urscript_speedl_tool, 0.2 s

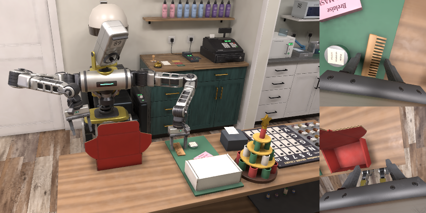R -358 723 1168, 18 97 -13, -95 14 -27, 70. L 133 876 1276, 4 99 -13, -97 0 -24, 65. Base. Camera 906, 1 44 90, 100 -3 0

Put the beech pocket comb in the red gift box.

speedl(in_tool([0.000, 0.000, 0.000, 0.00, 0.00, 0.00]), a=5) # right
rq_move(92) # right
speedl(in_tool([-0.001, -0.003, 0.007, 0.00, 0.00, 0.00]), a=5) # left
rq_move(104) # left
set_base([0.000, 0.000, 0.00])
